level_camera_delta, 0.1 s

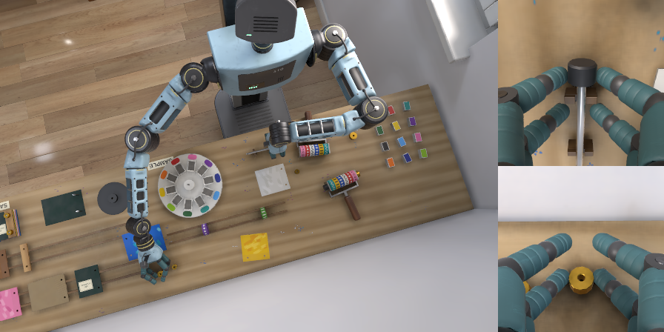R -332 1136 -277, 24 42 -87, -96 0 -27, 16, tips 19 -15 131, 19 17 131, -19 19 132, -19 -19 132. L 105 1140 218, 0 100 0, 26 0 -96, 22, tips 19 20 131, 19 -18 132, -19 -18 131, -19 16 131. Base. Camera 1164, 0 99 12, 100 0 0

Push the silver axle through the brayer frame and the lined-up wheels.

R500500500500500500492t500505500i500496500m500499500r500501499 L500500500500500500499t500501500i500501499m500504501r500495500 B500500500
